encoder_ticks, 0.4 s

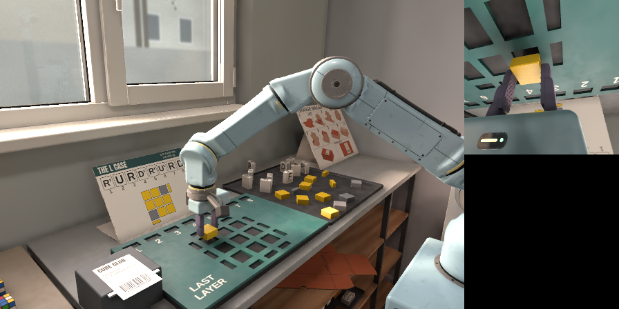R joints -33 51 -1 77 -14 61 15, 583 331 54, 0 1 -100, 0 100 1, 37. Torso joints 428. Camera 40 817 445, 65 -71 -26, -73 -68 1
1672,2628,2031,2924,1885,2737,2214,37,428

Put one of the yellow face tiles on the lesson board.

1670,2628,2030,2934,1884,2724,2216,0,428
